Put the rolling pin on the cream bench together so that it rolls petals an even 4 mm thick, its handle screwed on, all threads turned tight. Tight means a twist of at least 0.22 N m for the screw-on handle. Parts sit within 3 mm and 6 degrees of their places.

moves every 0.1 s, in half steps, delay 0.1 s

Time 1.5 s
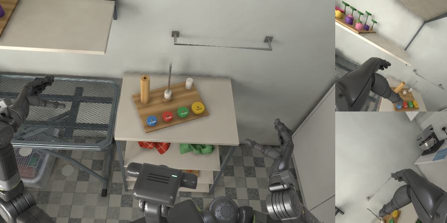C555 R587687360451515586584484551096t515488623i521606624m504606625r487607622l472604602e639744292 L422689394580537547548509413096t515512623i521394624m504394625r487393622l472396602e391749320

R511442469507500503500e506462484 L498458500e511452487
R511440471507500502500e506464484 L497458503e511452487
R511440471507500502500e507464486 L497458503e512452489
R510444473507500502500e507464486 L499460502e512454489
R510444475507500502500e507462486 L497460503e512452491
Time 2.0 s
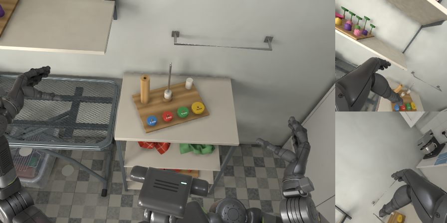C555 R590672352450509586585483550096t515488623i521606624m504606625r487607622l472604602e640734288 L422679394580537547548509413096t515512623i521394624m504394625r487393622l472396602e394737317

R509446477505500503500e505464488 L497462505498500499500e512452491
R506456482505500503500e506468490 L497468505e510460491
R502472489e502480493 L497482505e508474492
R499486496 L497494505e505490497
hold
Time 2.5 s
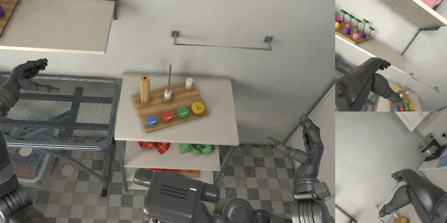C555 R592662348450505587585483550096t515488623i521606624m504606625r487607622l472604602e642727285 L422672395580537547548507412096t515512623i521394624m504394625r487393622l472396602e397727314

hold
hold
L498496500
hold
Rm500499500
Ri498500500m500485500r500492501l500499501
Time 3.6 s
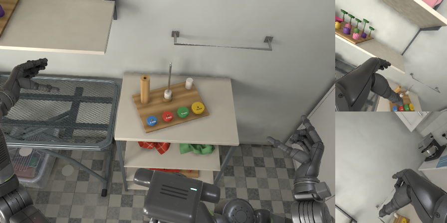C555 R592662348450505587585483550071t515488623i516604624m506545580r490540575l479538577e642726285 L421672395580537547548507413096t515512623i521394624m504394625r487393622l472396602e397726314

Rm501499495l500501484
Rr500500498
Rl500501497 Lm500501500
Li498500500m500515500r500508501l500501501
Li496500500m500547485r500538496l502520507
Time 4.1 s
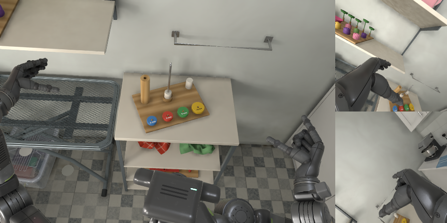C555 R592662348450505587585483550072t515488623i515606624m507544575r490540567l478539560e642726285 L421672395580537547548507413096t515512623i521394624m504395625r487393622l472396602e397726314

Li495500500m501554465r502562471l505552498
Lm502540454r502552451l507562471
Li498500500m502516466r503524452l505539452
Ll502512464
Lm501501495l500499484
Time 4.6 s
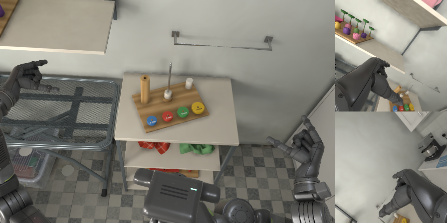C555 R592662348450505587585483550072t515488623i515606624m507544575r490540566l478539560e642726285 L421672395580537547548507413072t515512623i516395624m506456577r490460571l479462569e397726314

hold
R499502513497496497500t500505501i500495501 L500514498498500500500t500495501i500505501m500500499r500500499l500499497
R500510533491492490500t500511502i500490502 L500542492497498503500t500489502i500511502
R500522558484486483500t500512501i500488501 L503572487495498503500t500488501i500512501
R497532579479482481500t500510500i500491500 L504598483493498506500t500492501
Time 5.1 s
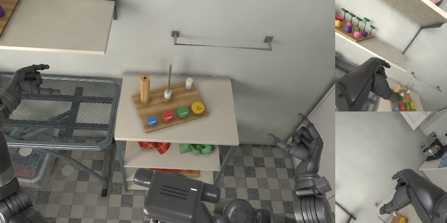C555 R592664353446512584581481555057t515498625i515595626m507544575r490540566l478539560e642727289 L422679394579539547549506413057t515502625i515405626m506456574r490460566l478461560e396732312

R490538593478480479500t500510501i500489501m500500498r500500498l501500499 L505610480493500506500t500489501i500511501m500500499r500500499l501500499
R482544601478480477500t499500500i500499500m500500499r500500499l501500500 L505616480493500506500t500500499i500501500m500501500r499500500l501500500
R472548604478480479500t500501500i500499500 L507616478493498506500t500499499i500502500r500500501
R463550602481482480500t501518499i501483499m500500499r500500499l500500499 L507616478492498508500t500500499r500500501
R454550598483486482500t500499500i500499500m500500501r500500501l500499500 L507616478492498508500t500485500i500515499m500500499r500500499l500500499
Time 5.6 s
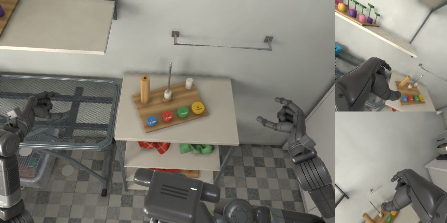C555 R588675374438535570568479571046t515504625i515588626m507544574r490540565l479539559e644725296 L424705389576545546550504413048t515497624i515411626m506457574r490460566l479461560e395748302

R446550591484488483500t500504500i500497500e506464566 L505614478491500506500t500498500i499500500m500499500r500500499l500501500
R437552588486488485500t499492499i499509499r500500501l500500501 L505614478491500506500i500496500
R432554585486488487500 L505616478491498506500r500500501l500500501
R426556578489490488500 L507616478494498508500
R424558568489492490500t500499500i500502500 L507612478493498506500
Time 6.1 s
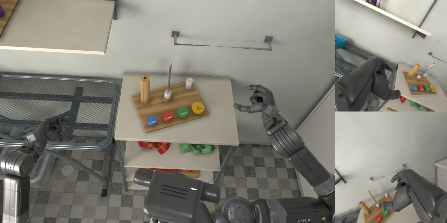C555 R574689396436552557556481580044t515506624i515587625m507544575r490540566l479539560e645717312 L425734384573552544551501414045t515494624i515412626m506456574r490460566l479461560e397763286

R418560559489492490500 L505600480493500506500
R414562552491492490500 L504580484495500505500
R410564545491492490500 L501552489497500503500
R410566537492492492500
R410566528492492492500 L498504499
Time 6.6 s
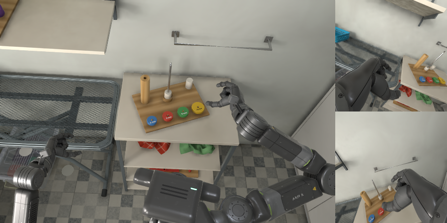C555 R551707410437562547548483586045t515506624i515589625m507544575r490540566l479539560e637713340 L426754380570557542552500414045t515494624i515412626m506456574r490460566l479461560e401772273

R408568521492492492500
R408568512492492492500e443512586
R408570504492492492500e438516581 L500498500
R408570496491492490500e435520578
R408574488491492490500e429522573
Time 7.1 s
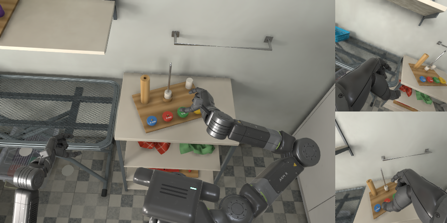C555 R531723413439569539541486590045t515506624i515589625m507544575r490540566l479539560e626716357 L426754380570557542552500414045t515494624i515412626m506456574r490460566l479461560e401772273

R412572478492492492500
R416572469492492492500
R419572462489492490500
R421572456489490490500
R425570448489490490500e419530540
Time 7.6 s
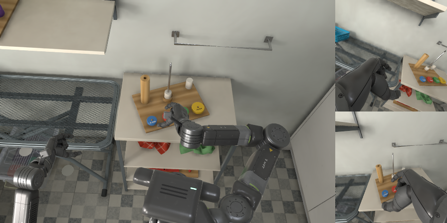C555 R510742406442576528534491594045t515506624i515589625m507544575r490540566l479539560e608723373 L426754380570557542552500414045t515494624i515412626m506456574r490460566l479461560e401772273

R429570439489490488500e418528537
R434566434489490488500e417528531
R439566428486488487500e417532524
R450558432489488488500e426530516
R463546443491490490500e441524510
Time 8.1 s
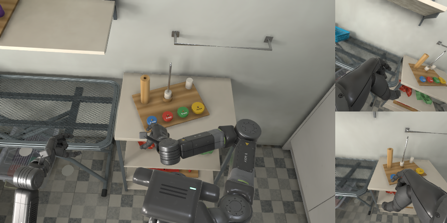C555 R493759390448584515524497597045t515506624i515589625m507544575r490540566l479539560e587730382 L426754380571557542552500414045t515494624i515412626m506456574r490460566l479461560e401772273

R476528461494494493500
R489512480
hold
R503498497
hold
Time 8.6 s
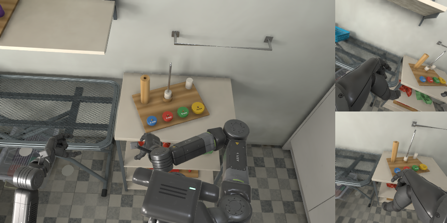C555 R489765383451587511521500598045t515506624i515589625m507544575r490540566l479539560e578734384 L426754380571557542552500414045t515494624i515412626m506456574r490460566l479461560e401772273

hold
hold
hold
R502496500 L503496497
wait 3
R501498498 B502498498
B509492494
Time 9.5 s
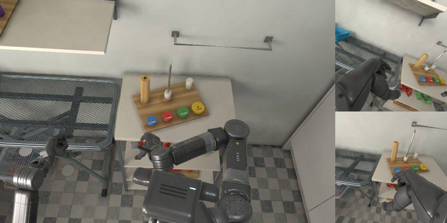C555 R489765383451587511521500598045t515506624i515589625m507544575r490540566l479539560e579734384 L426754380571557542552500414045t515494624i515412626m506456574r490460566l479461560e401772274

B520482488
R506502507498500500500 B530473481
B537466476
B542461472
B544459471
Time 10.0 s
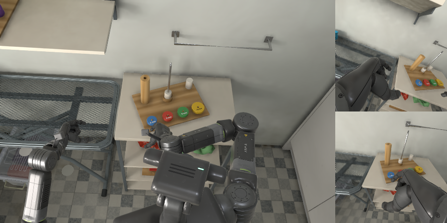C555 R501764399452587513526500596045t515506624i515589625m507544575r490540566l479539560e591734395 L438754399573557538547500412046t515494624i515412626m506456574r490460566l479461560e407772295

B544459471
B541462472
B537466475
R500496496 B530472480
B523479485
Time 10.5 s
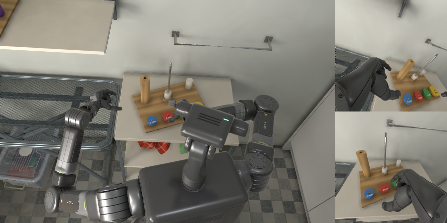C555 R526765430453587518536500593045t515506624i515589625m507544575r490540566l479539560e614734415 L463754437576557530537499407046t515494624i515412626m506456574r490460566l479461560e421772335

B513489491
hold
hold
hold
hold
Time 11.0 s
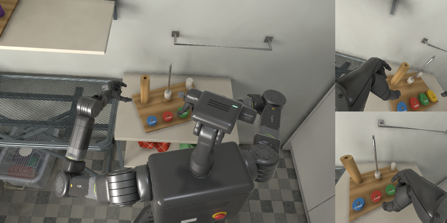C555 R533764437454587519539500592045t515506624i515589625m507544575r490540566l479539560e621734421 L471754445577557528534500406046t515494624i515412626m506456574r490460566l479461560e425772345

hold
hold
hold
hold
E501501
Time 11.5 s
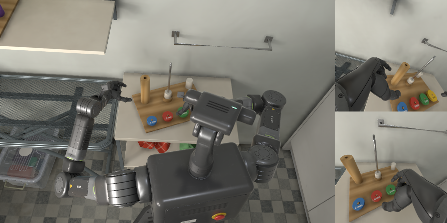C555 R533765437454587519539500592045t515506624i515589625m507544575r490540566l479539560e621734421 L471754446577557528534500406046t515494624i515412626m506456574r490460566l479461560e426772346

E516516
E545544
E579578
E605603
E613612
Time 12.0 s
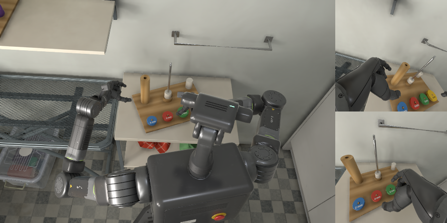C555 R533764437454587519539500592045t515506624i515589625m507544575r490540566l479539560e621734421 L471754446577557528534500406046t515494624i515412626m506456574r490460566l479461560e426772346

E602601
E574573
hold
hold
hold
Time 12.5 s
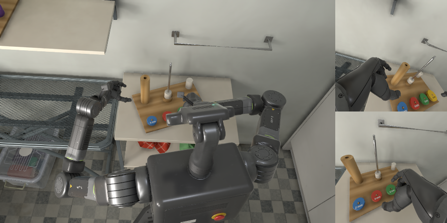C555 R533764437454587519539500592045t515506624i515589625m507544575r490540566l479539560e621734421 L471754446577557528534500406046t515494624i515412626m506456574r490460566l479461560e426772346

hold
hold
hold
hold
R488516508 L508504520t500497500i500501500
R474536516 L514510544500498500500t500490500i500508500m500500498r500500498l500500498
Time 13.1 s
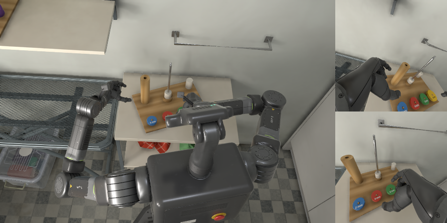C555 R533765437454587519539500592045t515506624i515589625m507544575r490540566l479539560e621734421 L471754446577557528534500406045t515494624i515412626m506456574r490460566l479461560e426772346

R460556524500498500500 L521518570t500497500i500501500m500501500r500500499l500500499
R454562528 L522520581500496502500t500502500
R459556525e469524503 L521518570m500500501r500500501
R469542519502498500500 L517512553t500503500
R484520509 L510506527502498500500
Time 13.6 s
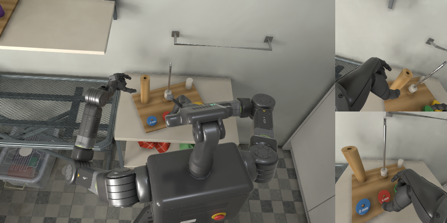C555 R522779444454587519538500592045t515506624i515589625m507544575r490540566l479539560e613741421 L475759464577557529536499407043t515492624i515413626m506457574r490460566l478461559e433772360

hold
hold
hold
hold
R498526501t500502500i500496500
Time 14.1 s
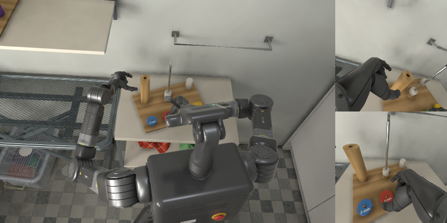C555 R521780445454587519538500593045t515506624i515589625m507544575r490540566l479539560e612742421 L476759465576557530536500407043t515493624i515413626m506456574r490460566l478461559e434772361

R493552503t501509500i501489500m500500498r500500498l500500499
R494562501t500503500i500496500m500500499r500500499l501500500
R496554501500500502500t500499500i500503500r500500501e496524493
R498546500m500500501r500500501e497516495
R498536500
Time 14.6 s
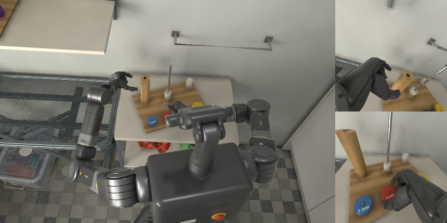C555 R520793445453586519538500593041t515508624i515586625m507544574r490540566l479539560e611748419 L476760465576557530536500407043t515493624i515413626m506456574r490460566l478461559e434772361

R500518498
R500506498
hold
Rt500503500i500496500
Rt500509500i500491500
Rt500512500i500487500
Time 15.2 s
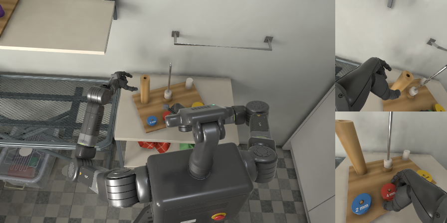C555 R520796445453586519538500593041t515508624i515586625m507544574r490540566l479539560e611749419 L476759465576557530536500407043t515493624i515413626m506456574r490460566l478461559e434772361

Rt500510500i500489500
Rt501500500i500498500
Rt501509499i501490499m500500498r500501498l500500498
Rt501518497i502482497m500500497r500500497l500500497
Rt501521496i502480496m500500497r500500497
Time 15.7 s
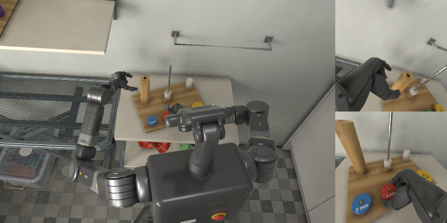C555 R520796445453586519538500593031t515514625i515577626m507544573r490540565l479539559e611749419 L476759465576557530536500407043t515493624i515413626m506456574r490460566l478461559e434772361

Rt501523495i502477495m500500497r500500497l501500497
Rm500500497r500500497
Rm500500497r500500497l500500498
Rt501522496m500500497r500500497l500500498
hold
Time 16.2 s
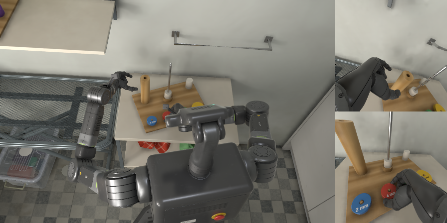C555 R520796445453586519538500593030t515516624i514577625m507544568r491540560l479539555e611749419 L476759465576557530536500407043t515493624i515413626m506456574r490460566l478461559e434772361

Rm500500497r500501497l500501498
R502488499
R502468499m500500497r499501498l500501498
R501442502
R501418506500502500500e496462516
R500402510m500501499r500502499l500501499e494450519
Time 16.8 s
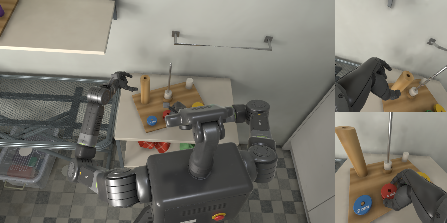C555 R520791445453586519538500593030t515516624i514577625m507544564r490541557l479541551e611747420 L476759465576557530536500407043t515493624i515413626m506456574r490460566l478461559e434772361

R500392516500504500500e493444521
R501388521e492444519
R500384525500504500500e490440518
R500384525500504500500e490440516
R501384523500504500500e486438515
